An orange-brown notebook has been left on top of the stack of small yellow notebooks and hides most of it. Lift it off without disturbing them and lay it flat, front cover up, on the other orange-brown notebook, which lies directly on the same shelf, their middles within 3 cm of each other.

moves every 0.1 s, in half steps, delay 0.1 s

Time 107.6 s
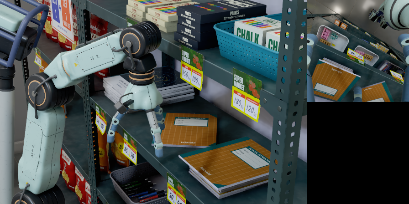C524 R493649528500600501454499589142t500418647i571541647m429541647e429631567

hold
R501494502497500499500
R502482504493500495500
R501464506484498490500
R499444512475496486500
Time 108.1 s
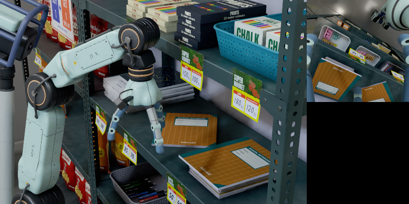C524 R493647529502600497453504588142t500418647i571541647m429541647e428631568

R498426519462496483500
R495412527450496480500
R493414535441496480500
R487426542439496481500
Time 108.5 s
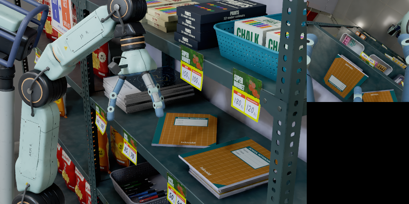C524 R493630533515593466453537580142t500418647i571541647m429541647e423630572

R485444546439496481500
R481468547445496478500
R480486550448494477500
R483506555453494472500
